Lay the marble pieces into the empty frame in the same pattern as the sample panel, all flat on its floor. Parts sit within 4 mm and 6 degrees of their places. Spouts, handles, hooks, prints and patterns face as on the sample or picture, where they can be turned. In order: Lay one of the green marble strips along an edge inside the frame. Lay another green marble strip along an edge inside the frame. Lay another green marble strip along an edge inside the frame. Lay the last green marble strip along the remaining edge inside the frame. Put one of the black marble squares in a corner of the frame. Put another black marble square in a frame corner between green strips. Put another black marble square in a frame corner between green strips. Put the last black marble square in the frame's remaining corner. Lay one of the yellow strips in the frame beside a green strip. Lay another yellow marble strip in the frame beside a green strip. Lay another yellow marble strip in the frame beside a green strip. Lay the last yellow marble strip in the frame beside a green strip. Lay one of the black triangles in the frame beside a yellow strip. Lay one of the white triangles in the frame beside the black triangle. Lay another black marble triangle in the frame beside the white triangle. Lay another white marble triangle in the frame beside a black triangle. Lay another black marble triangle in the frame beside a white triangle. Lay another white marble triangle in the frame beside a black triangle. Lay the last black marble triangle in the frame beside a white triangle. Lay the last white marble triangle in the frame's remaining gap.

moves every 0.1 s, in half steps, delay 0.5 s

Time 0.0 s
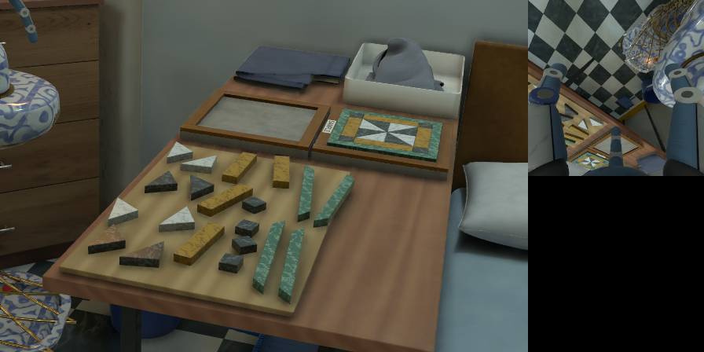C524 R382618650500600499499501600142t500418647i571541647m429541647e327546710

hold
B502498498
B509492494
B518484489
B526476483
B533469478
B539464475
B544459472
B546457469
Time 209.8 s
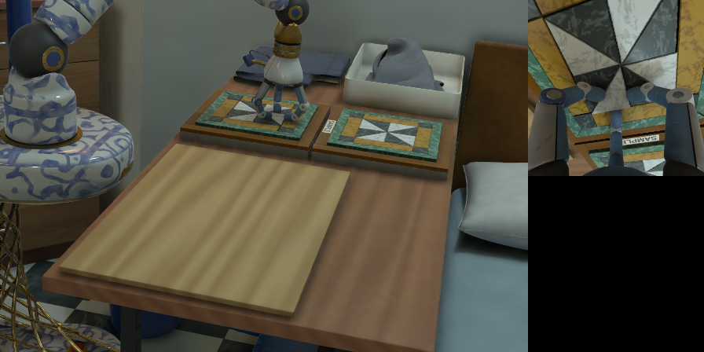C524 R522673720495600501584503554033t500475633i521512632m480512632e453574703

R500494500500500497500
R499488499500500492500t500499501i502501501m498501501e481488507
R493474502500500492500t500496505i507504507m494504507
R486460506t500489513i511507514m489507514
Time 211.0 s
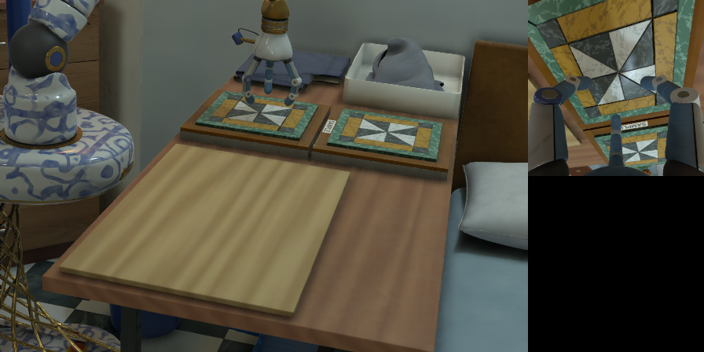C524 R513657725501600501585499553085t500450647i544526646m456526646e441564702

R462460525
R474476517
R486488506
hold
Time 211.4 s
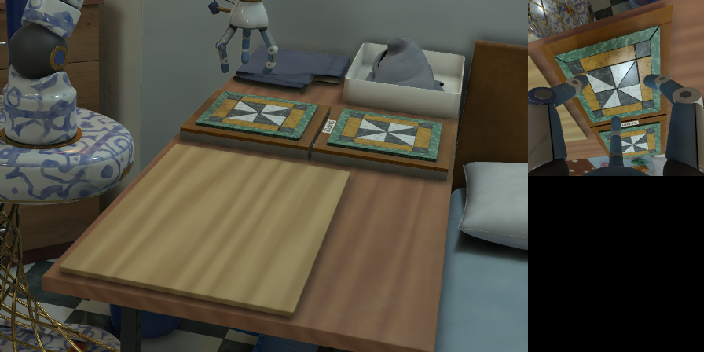C524 R498643734501600500585499553090t500447647i545527646m455527646e429556699

R500500500
hold
hold
hold
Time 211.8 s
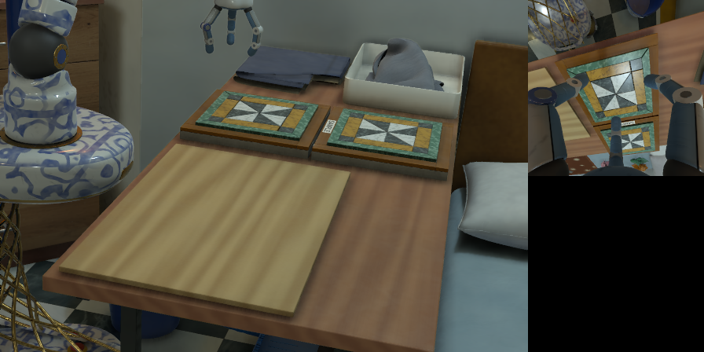C524 R492637738500600500585500553090t500447647i546527646m455527646e424553698

hold
hold
hold
hold
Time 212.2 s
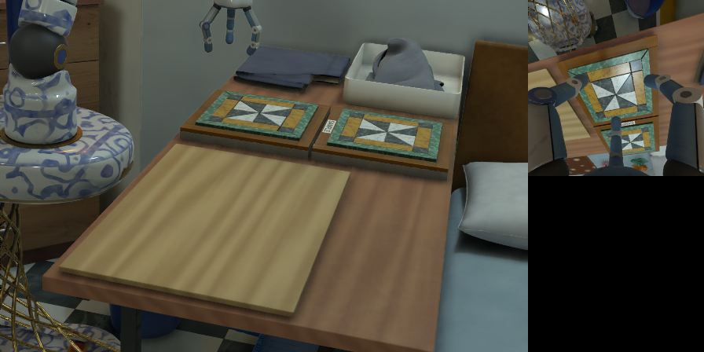C524 R492637738500600500585500553090t500447647i546527646m455527646e424553698

hold
hold
hold
hold
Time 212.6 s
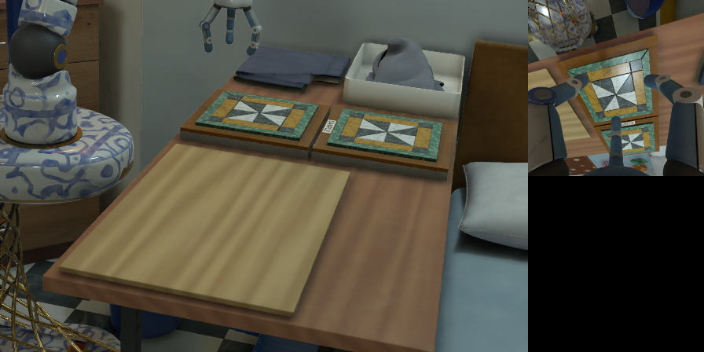C524 R492637738500600500585500553090t500447647i546527646m455527646e424554698

done
